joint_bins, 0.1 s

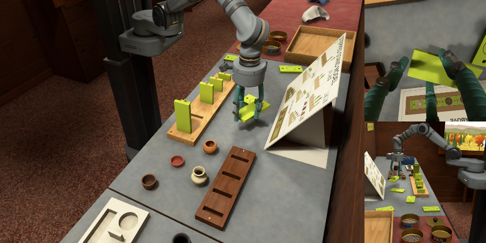R joints 19 7 48 75 -18 65 -80, 620 -244 71, 1 0 -100, -60 80 -1, 65. Torso joints 725. Base. Camera 826 -985 684, -41 64 -65, 87 49 -7

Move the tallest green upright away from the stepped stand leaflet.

135 125 130 130 129 124 100 118 128 128 128 128
